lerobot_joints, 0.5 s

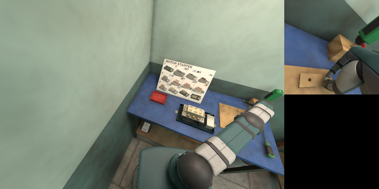R joints 55 83 32 27 -1, 536 -643 33, 1 -3 -100, 60 -80 3, 0, tips 15 35 124, 16 56 125, 7 44 68. Torso joints 659. Base. Camera 16 180 805, 62 6 -78, 9 -100 0
{"j1.pos": 54.5, "j2.pos": 82.6, "j3.pos": 31.7, "j4.pos": 26.9, "j5.pos": -1.4, "grip.pos": 0, "thumb_x.pos": 15.0, "thumb_y.pos": 34.9, "thumb_z.pos": 123.8, "index_x.pos": 16.1, "index_y.pos": 56.3, "index_z.pos": 124.8, "middle_x.pos": 6.6, "middle_y.pos": 43.9, "middle_z.pos": 67.6, "t1.pos": 659.2, "forward.pos": 0.0, "left.pos": 0.0, "turn_left.pos": 0.0}

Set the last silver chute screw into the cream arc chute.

{"j1.pos": 54.5, "j2.pos": 82.0, "j3.pos": 32.1, "j4.pos": 27.1, "j5.pos": -1.4, "grip.pos": 0, "thumb_x.pos": 15.7, "thumb_y.pos": 38.9, "thumb_z.pos": 123.1, "index_x.pos": 16.4, "index_y.pos": 53.4, "index_z.pos": 124.0, "middle_x.pos": 6.6, "middle_y.pos": 43.9, "middle_z.pos": 67.4, "t1.pos": 659.2, "forward.pos": 0.0, "left.pos": 0.0, "turn_left.pos": 0.0}
